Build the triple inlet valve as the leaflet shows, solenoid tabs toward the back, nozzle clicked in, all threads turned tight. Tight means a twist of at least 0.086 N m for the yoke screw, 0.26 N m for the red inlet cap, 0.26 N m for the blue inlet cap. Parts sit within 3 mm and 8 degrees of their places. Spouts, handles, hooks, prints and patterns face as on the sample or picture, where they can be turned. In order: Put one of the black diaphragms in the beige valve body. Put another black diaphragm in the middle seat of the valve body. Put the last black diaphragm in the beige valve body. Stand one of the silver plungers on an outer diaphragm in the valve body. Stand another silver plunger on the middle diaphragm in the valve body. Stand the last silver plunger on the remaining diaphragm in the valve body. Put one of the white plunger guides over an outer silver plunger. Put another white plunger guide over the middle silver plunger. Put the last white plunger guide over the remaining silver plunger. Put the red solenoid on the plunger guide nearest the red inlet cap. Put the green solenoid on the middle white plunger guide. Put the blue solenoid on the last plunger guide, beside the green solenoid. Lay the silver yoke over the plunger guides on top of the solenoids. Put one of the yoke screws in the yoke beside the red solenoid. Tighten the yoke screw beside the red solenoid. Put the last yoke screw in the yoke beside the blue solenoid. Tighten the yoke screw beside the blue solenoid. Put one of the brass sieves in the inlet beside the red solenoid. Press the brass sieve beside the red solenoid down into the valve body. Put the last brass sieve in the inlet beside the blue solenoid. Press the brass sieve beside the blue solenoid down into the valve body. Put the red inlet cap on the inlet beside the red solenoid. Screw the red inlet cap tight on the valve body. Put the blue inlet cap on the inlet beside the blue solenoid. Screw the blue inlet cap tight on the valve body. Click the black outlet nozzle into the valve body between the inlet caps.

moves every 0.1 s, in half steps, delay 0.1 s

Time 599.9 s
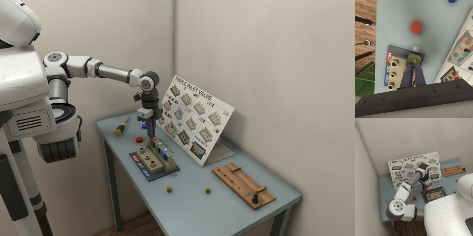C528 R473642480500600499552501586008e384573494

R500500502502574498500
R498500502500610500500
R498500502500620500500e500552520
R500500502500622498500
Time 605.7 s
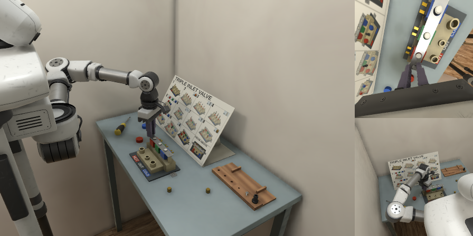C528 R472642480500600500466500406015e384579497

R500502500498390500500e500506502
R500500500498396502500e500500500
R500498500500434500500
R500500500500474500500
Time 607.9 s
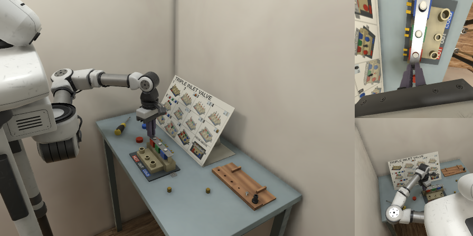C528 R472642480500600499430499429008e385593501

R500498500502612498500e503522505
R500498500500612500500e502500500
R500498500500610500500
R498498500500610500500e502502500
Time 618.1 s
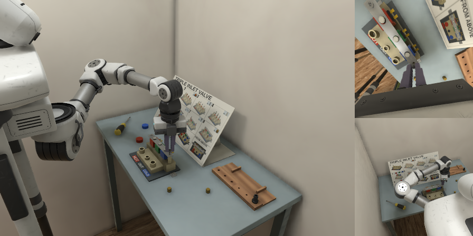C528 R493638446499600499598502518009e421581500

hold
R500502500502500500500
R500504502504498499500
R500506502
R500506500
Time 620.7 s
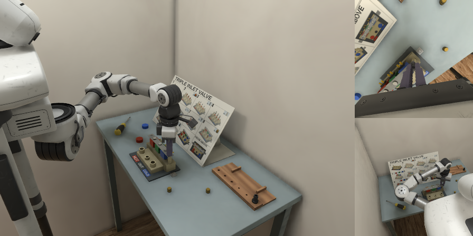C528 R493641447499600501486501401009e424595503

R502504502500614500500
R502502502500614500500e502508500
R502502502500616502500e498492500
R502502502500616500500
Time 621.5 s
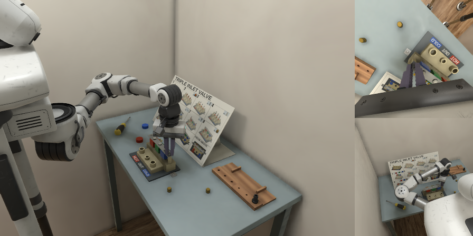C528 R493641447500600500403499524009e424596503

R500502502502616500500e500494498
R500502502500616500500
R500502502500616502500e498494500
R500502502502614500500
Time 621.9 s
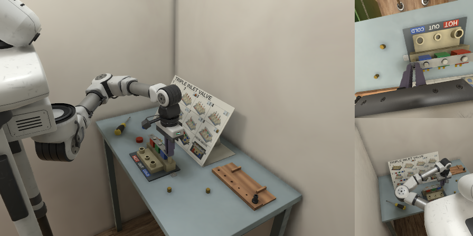C528 R493642447500600500453500588009e424597503

R500502502502614500500e504510501
R500500502500616502500
R500500502500608502500
R500500502500568500500
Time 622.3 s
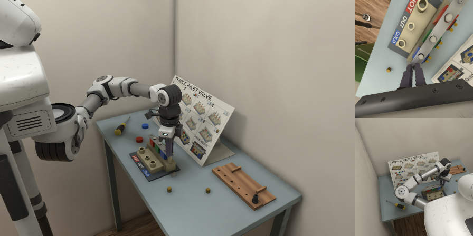C528 R493642447499600500534500594009e425599503

hold
R500500502502504500500
hold
R500500502500498500506
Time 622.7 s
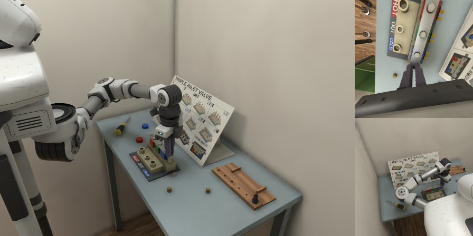C528 R493642447499600501553500585009e426601504

R500500502500498500500
hold
hold
hold
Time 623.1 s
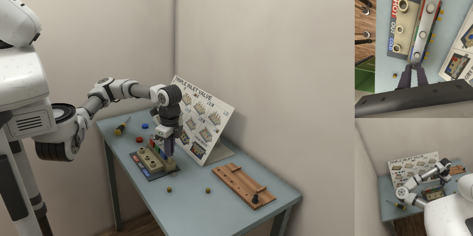C528 R493642447499600501553500585015e426601504

hold
R500500498500450500500
R500500498500400500500
R500500498500378498500
R500500498500378498500
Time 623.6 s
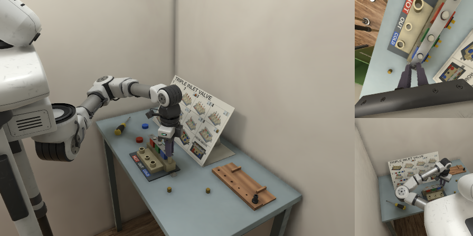C528 R493642447499600501520499598015e425598503

R500500500500378500500
R500500500500378500500
R500500500500378500500
R500500500500378500500
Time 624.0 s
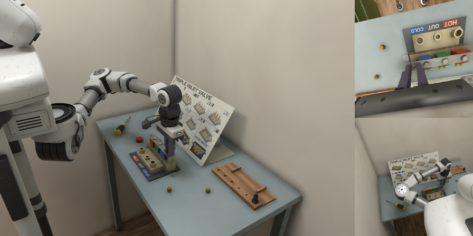C528 R493642446499600501436499577015e423590502

R502500500500378498500
R500500500500378498500
R500500500500378498500e495482495
R500500500498378500500e496490497
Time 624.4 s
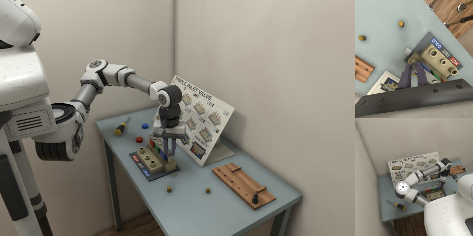C528 R493642447499600501400499499015e421581500

R500500500498378500500e500506502
R500500500500376500500e498496500
R500500500500376498500e502506500
R500500500500378498500e498498500
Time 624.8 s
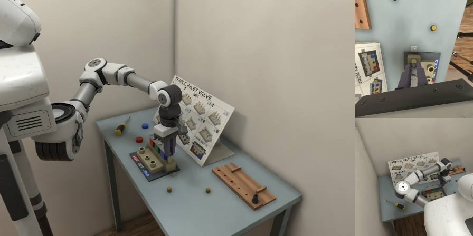C528 R493642447499600501439500421015e421580500

R500500500500378500500e502508502
R500500500500378500500e500496498
R500500500500378500500e502506502
R500500500500378500500e498492498
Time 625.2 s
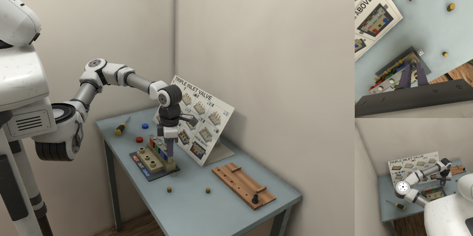C528 R493642447499600501524501403015e421580500

R500500500500378500500e500498500
R500500500502376500500e498494500
R500500500500376500500e502504500
R500500500500378500500e498498500
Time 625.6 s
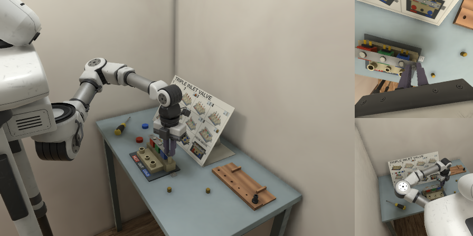C528 R493642447499600501591501458015e421580500

R500500500500378498500
R500500500502386500500
R500500500500428500500e496472489
R500500500500472500500
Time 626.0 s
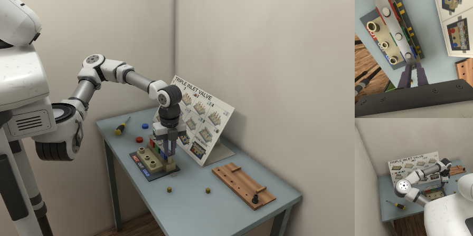C528 R493642447499600501587500549015e420574497

hold
hold
hold
R500500500500500500485
hold
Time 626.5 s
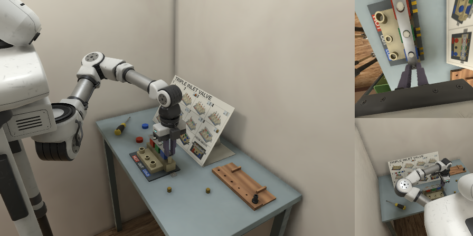C528 R493642447499600501584500554015e420574497

hold
hold
hold
hold
R500500500500528500500
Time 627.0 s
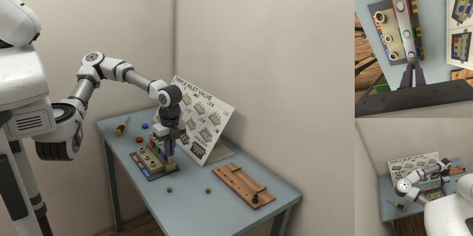C528 R493642447499600501584500554009e420574497

R500500500500576500500
R500500500500608500500e509550518
R500500500500620500500
R500500500500622502500
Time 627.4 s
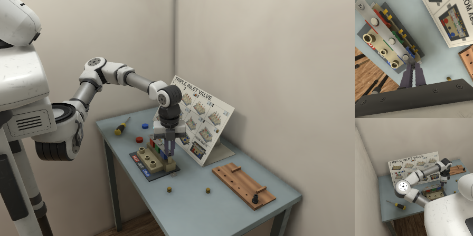C528 R493642447499600501600501499009e421579500

R500500500500622502500
R500500500500622502500
R500500500500622500500
R500500500500622500500e511548508
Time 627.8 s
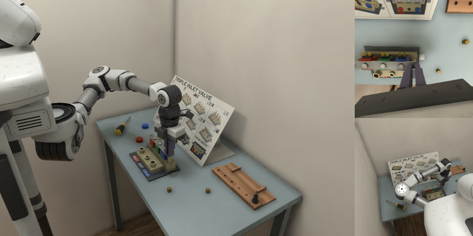C528 R493642447499600501562501421009e423589502

R500500500500622502500
R500500500500622502500e504514503
R500500500500622502500e500498500
R500500498500622500500e502506500
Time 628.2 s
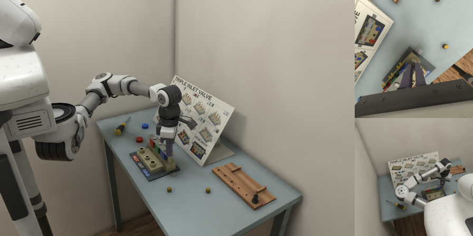C528 R493642447499600501467501406009e424596503

R500500498500622500500e500494498
R500500498500622502500
R500500498500622502500e504506501
R500500498500622502500e500496500
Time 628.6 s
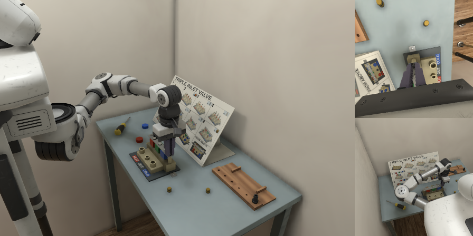C528 R493642447499600501410500456009e425596503

R500500498498622502500
R500500498500622502500e500496500
R500500498500622502500e500494500
R500500498500622502500e502502500
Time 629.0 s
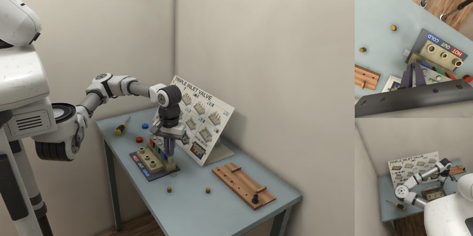C528 R493642447500600501409499542009e425596503

R500500498500622502500e500496500
R500500498500622502500
R500500498500622502500e502506502
R500500500500622502500e498492500
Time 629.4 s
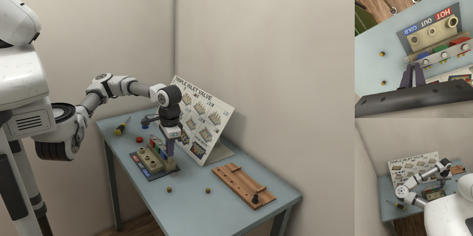C528 R493642447500600501476499597009e425597503

R498500500500622500500
R500500500500596500500
R500500500500548500500
hold
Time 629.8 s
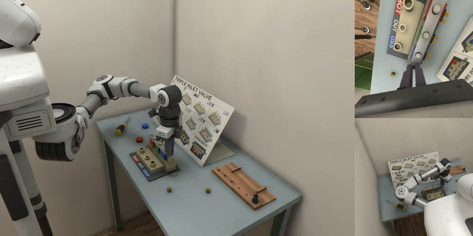C528 R493642447499600501549500587009e425598503

hold
R500500500500500500510
R500500500500500500507
hold
hold
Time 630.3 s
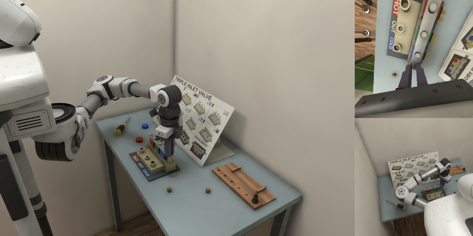C528 R493642447499600501551500586018e425599503

hold
hold
hold
hold
R498500500500450500500
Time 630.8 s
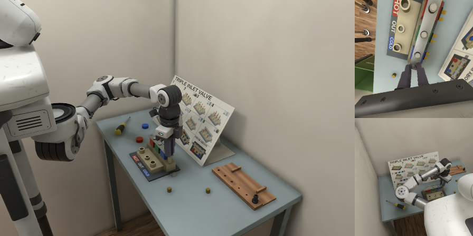C528 R493642447499600501550500586016e425599503

R498500500500400500500
R500500500500380500500
R500500500500378500500
R500500500500378500500e487452492
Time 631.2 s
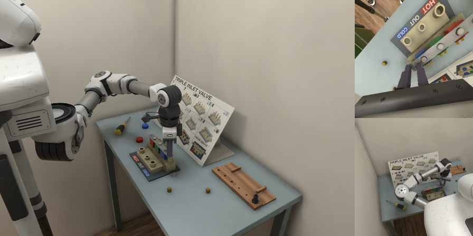C528 R493642446499600501485499599016e424594503

R500500500500378500500
R500500500500378498500
R500500500500378498500
R500500500500378500500e493470493
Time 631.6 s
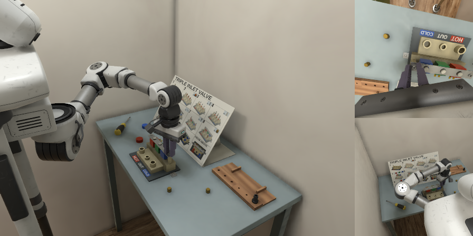C528 R493642447500600501413499550016e422584501

R500500500500378500500e498490498
R500500500500378500500e500500500
R500500500500378498500e498502502
R500500500500376498500e500504502
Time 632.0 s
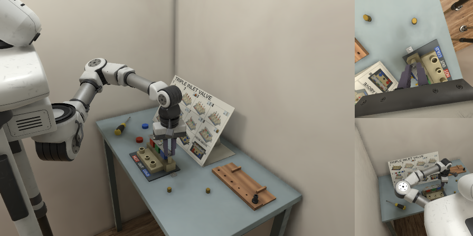C528 R493642447499600501412500453016e421580500

R500500500500376500500e500502502
R500500500500378500500e498490498
R500500500500378498500e498498500
R500500500500378498500e496496499
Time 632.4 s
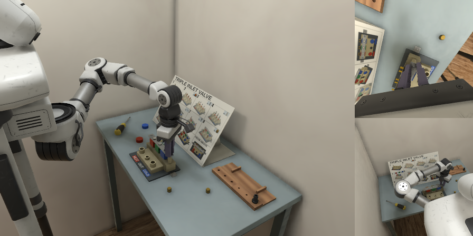C528 R493642447499600501471501404016e421580500

R500500500500378500500e500506502
R500500500500378500500e500496498
R500500500500378500500e502504502
R500500500500378500500e500498500
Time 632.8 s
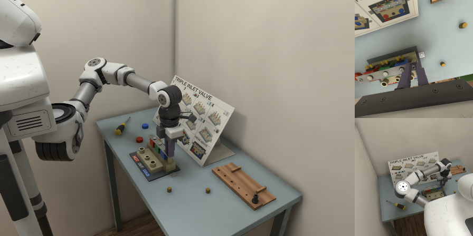C528 R493642447499600501565501424016e421580500

R500500500500378498500e502506500
R500500500500376498500e498496498
R500500500500376500500e502504500
R500500500500378500500e501490496
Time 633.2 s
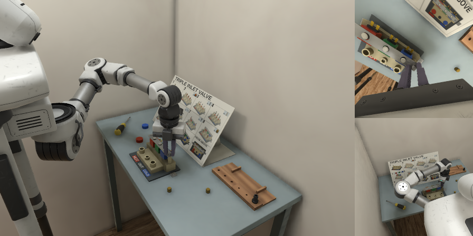C528 R493642447500600501600500493016e420580500

R500500500500386500500
R500500500500428500500
R500500500500472500500
R500500500
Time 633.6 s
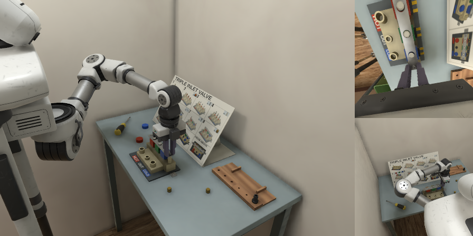C528 R493642447499600501583500555016e420576498

hold
hold
R500498500
R502498500498500500500
hold
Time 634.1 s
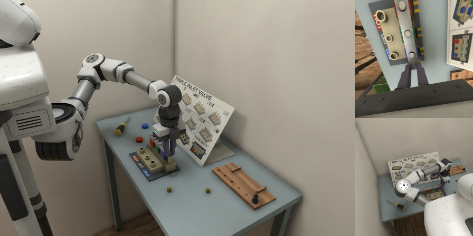C528 R493642447499600500583500555016e420576498

R500498500
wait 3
R500500500500500500484
hold
hold
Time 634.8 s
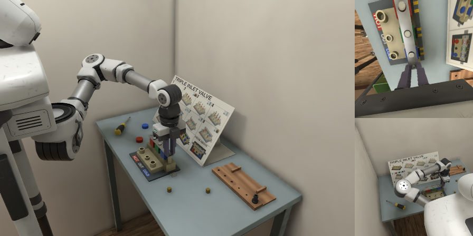C528 R493641447499600500583500556016e419576498

hold
hold
hold
R500500500500528500500
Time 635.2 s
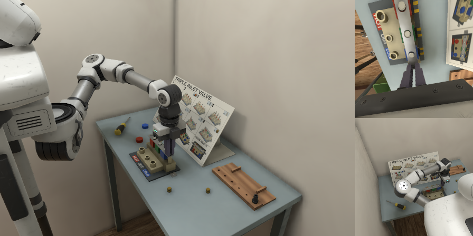C528 R493641447500600500583500556008e419576498

R500500500500576500500e506536513
R500500500500608500500
R500502500500620498500
R500502500500622498500
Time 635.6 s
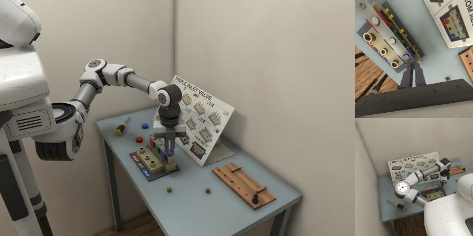C528 R493641447499600500600501502008e421582500

R500502500500622500500e510548512
R500502500500622500500
R500502500500622500500
R500502500500622500500
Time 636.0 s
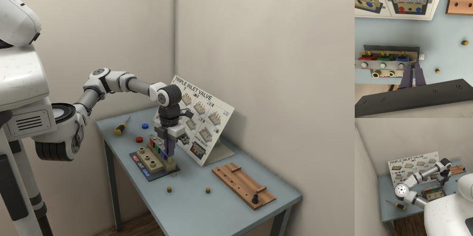C528 R493642447500600500564501423008e423591503

R500502500500622500500
R500502500500624500500e500506502
R500502500500624500500
R500502500500622500500e496496501
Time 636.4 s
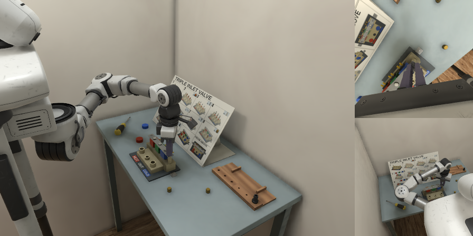C528 R493642447499600500479500402008e424596503

R500502500500622500500e496496501
R500502500500622500500
R500502500500622500500e498496500
R500502500500622500500
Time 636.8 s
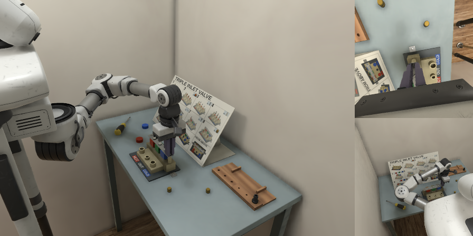C528 R493642447500600500406500465008e424596503

R500502500500622500500e500508502
R500502500500624500500e500500500
R500502500500624500500
R500502500500622500500e496496501
